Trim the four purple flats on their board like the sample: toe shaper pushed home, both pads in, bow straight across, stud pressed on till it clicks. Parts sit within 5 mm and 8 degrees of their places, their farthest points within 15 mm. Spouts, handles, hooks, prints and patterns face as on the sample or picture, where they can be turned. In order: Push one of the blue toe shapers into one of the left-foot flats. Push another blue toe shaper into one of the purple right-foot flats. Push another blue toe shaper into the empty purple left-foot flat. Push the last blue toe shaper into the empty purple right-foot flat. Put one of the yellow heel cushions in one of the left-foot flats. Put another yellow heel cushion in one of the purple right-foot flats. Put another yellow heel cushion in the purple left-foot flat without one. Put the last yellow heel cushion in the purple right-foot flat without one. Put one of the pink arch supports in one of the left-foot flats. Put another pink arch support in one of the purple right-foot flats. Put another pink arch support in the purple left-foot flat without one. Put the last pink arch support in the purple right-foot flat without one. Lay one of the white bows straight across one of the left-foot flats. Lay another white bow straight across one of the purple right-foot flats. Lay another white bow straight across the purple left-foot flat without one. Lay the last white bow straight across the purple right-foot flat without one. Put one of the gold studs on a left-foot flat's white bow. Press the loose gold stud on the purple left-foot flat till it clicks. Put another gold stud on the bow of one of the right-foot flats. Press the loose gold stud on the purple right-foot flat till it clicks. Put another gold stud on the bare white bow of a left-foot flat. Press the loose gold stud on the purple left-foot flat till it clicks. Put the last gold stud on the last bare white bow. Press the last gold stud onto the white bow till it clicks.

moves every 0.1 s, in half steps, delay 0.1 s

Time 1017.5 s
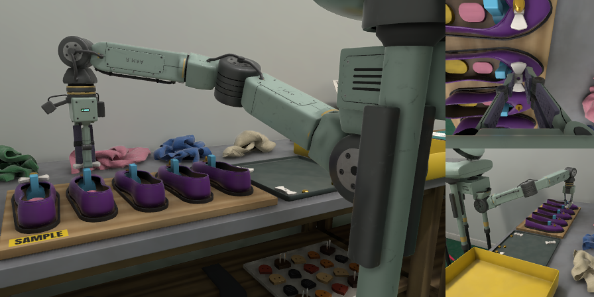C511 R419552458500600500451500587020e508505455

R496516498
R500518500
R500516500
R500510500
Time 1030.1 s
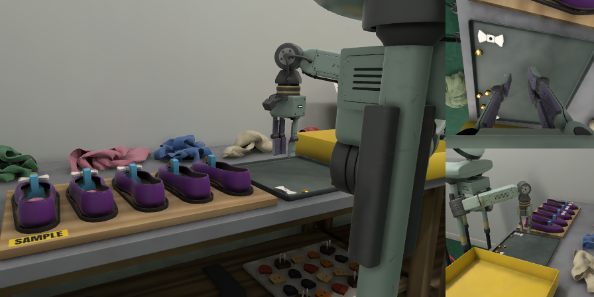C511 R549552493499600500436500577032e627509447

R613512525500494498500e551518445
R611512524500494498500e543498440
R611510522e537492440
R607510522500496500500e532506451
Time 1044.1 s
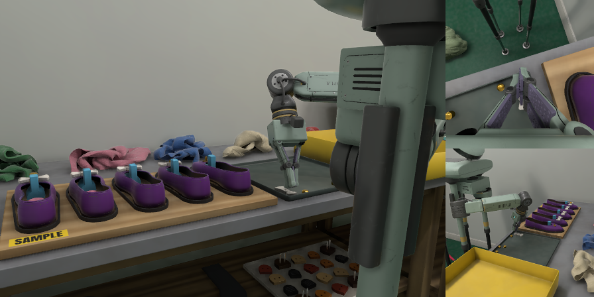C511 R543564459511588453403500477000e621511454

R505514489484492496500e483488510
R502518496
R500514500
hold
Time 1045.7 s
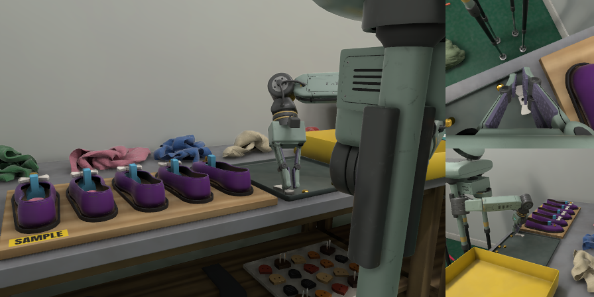C511 R542564462502589454400500497019e623507451

R495498509516538500540e523474464
R497500510516536498540e523496472
R497498510516536497535e522512480
R497498508514536497500e520508480
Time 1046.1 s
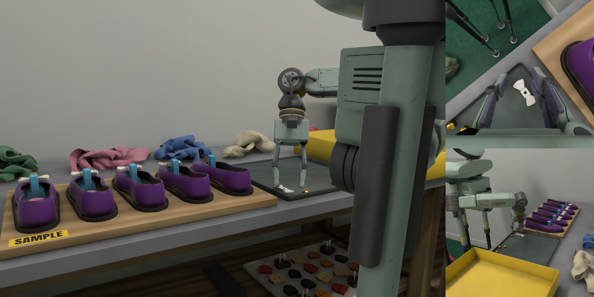C511 R541564464492594466403501523055e627505445

R497498508514536497500e519510484
R497498510516536495500e515506487
R497498510516536495500
R497498508513536493500e505492487
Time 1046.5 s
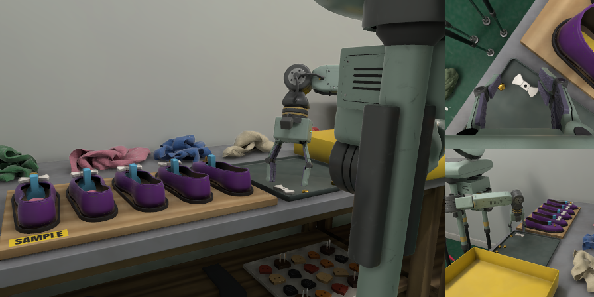C511 R541563466488597478412500548072e630505441

R497496508513536493500e503500494
R497498508513536491500e500496498
R499498510511536489500e496498504
R499498508511536489500e493500509
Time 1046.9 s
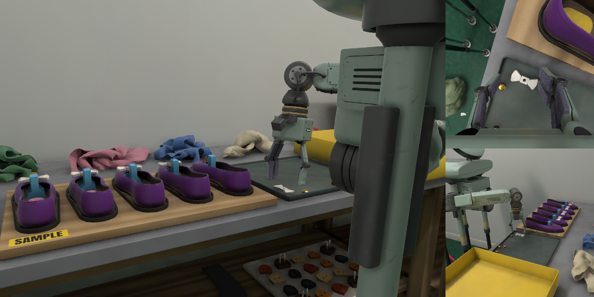C511 R540563467491599490427500569072e630504441

R499498508511536489500e491508515
R497498508509534489500e487498515
R497498508507532489500e483486512
R499498508507528489500e485486511
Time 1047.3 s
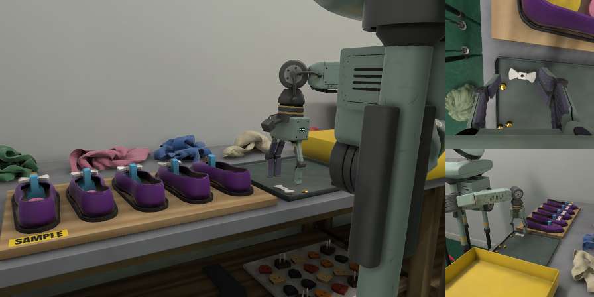C511 R540562469497600498446500584072e628504443

R500498504505518493500e491496509
hold
hold
hold
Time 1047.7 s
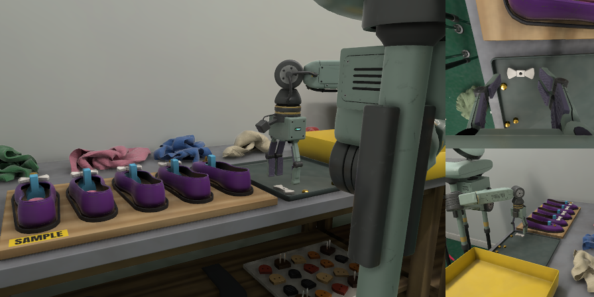C511 R540562470500600500453500588072e627503445

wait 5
R500504502
R500508504
R498512504500502500500
R498516502
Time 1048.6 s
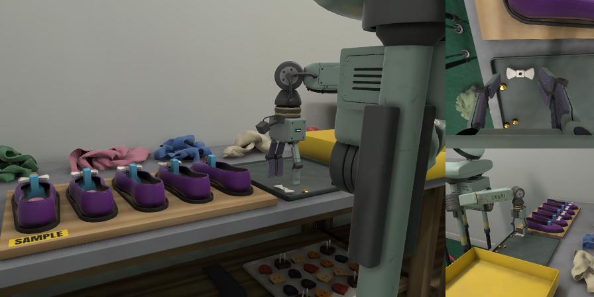C511 R540563470500600500454500589072e627504445

R500522502
R500526500
R500522500
R500518500500500500485
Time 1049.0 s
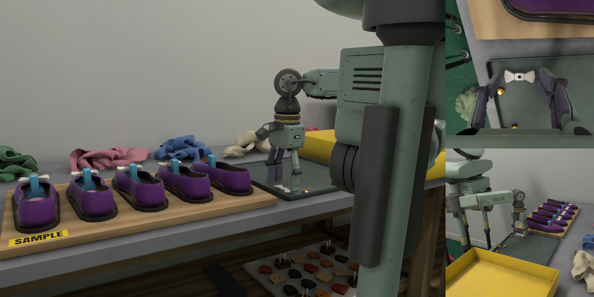C511 R540568470500600500454500589072e627506446

hold
R500504500
hold
hold
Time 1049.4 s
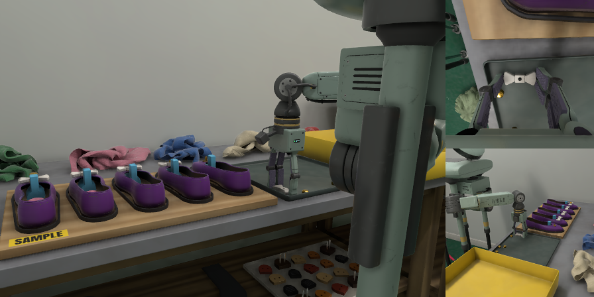C511 R540569470500600500454500589061e627506446

hold
hold
R500486500
R498470502500498500500
R489456507500488500500
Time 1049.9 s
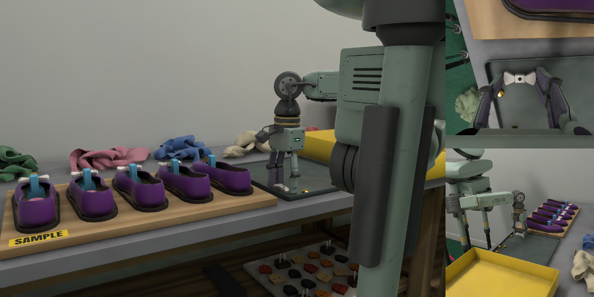C511 R540566471500600500454500589061e627505446

R477450512500478500500
R465456515500468500500
R463468518500464498500
R462474520500462500500
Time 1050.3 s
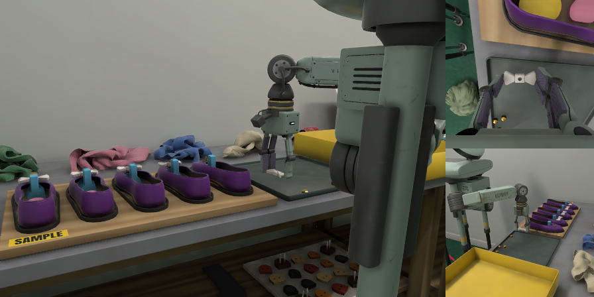C511 R534558473500600500437500577061e621503451

R462474522500462500500
R462472520500462500500
R460474520500462500500
R460476520500462500500
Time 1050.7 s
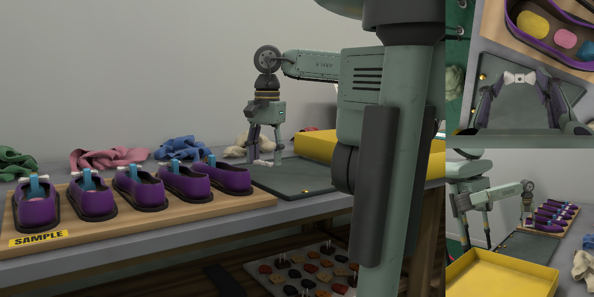C511 R526552478500600500418500558061e613504458

R458478522500462500500
R458482522500460500500
R458486522502462500500
R456488522502462502500
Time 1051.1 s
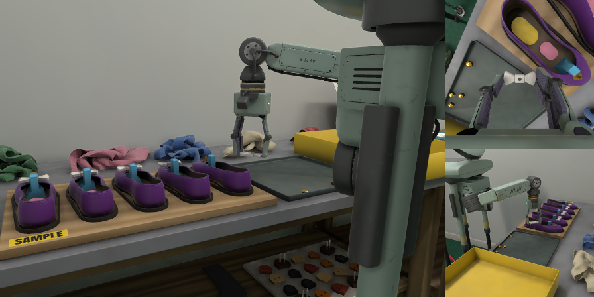C511 R517548482501600500406501533061e604504464

R456490522500462502500
R454492522500462500500
R456492522500462500500
R456494522502462500500
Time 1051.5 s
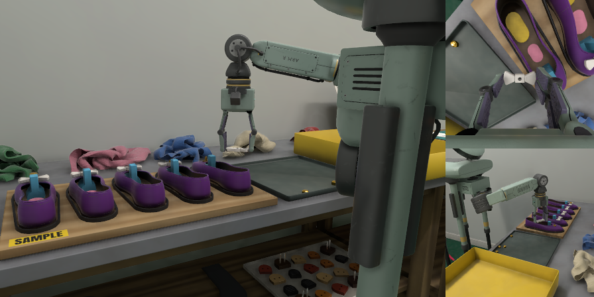C511 R508546487500600500400500506061e594506469

R456494524500462500500
R454494524500464500500
R454494522500464500500
R456494522502462502500
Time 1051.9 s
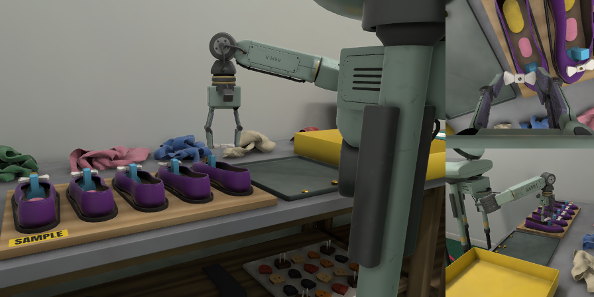C511 R498545492501600499402500479061e583507473

R456496522502462502500
R456506526502464500500
R460518526500470500500
R472526521500480500500
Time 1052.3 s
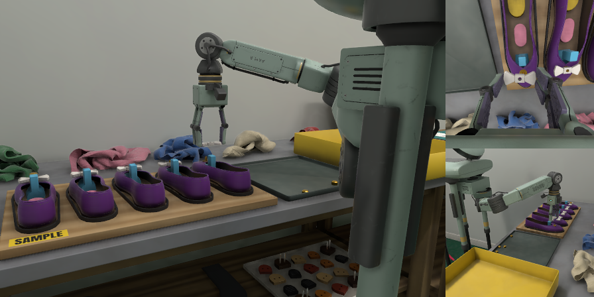C511 R490546497501600500411500455061e574509476

R483528514
R493518507
hold
hold
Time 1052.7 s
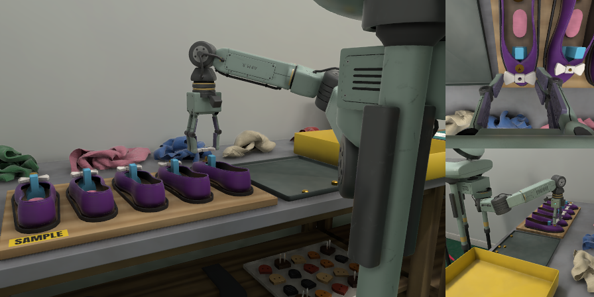C511 R487550499500600500412500452061e572511476

R502500500
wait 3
R503504494
R507510489
R507514489
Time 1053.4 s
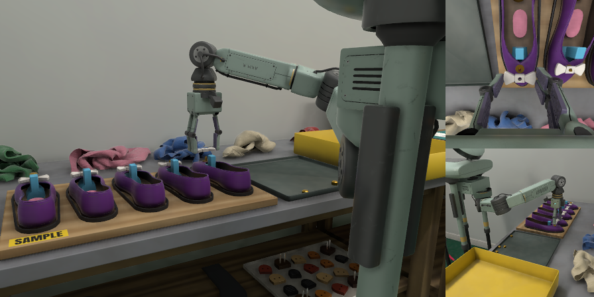C511 R488551498500600500412500452061e573512476

R503514494
R502516498
R500516500
R500516500
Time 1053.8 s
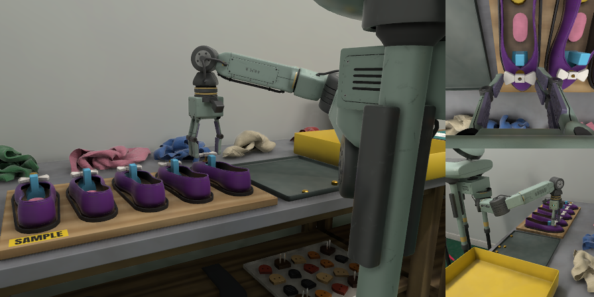C511 R489554497500600500412500452061e574513477

R500514500
hold
hold
R500500500
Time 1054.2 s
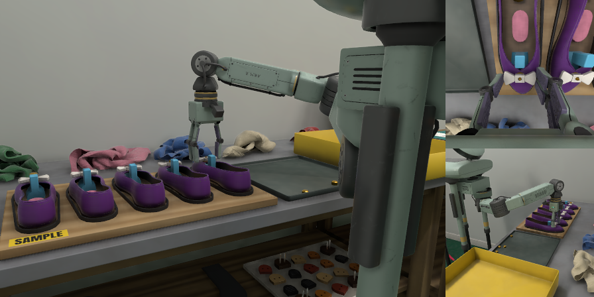C511 R489556497500600500412500452061e575514477

hold
R500500500500498500510
R500500500500498500508
hold
hold
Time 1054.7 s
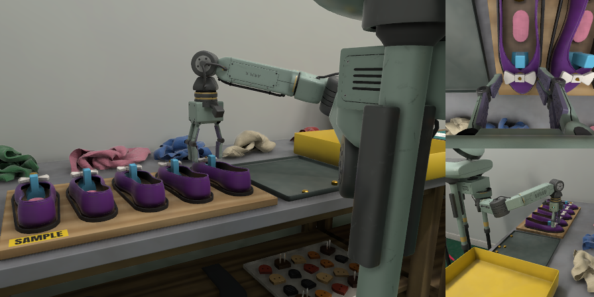C511 R489556497500600500413500451069e575514477

R500498500
R500484500
R502468500500502500460
R516456498500502500460
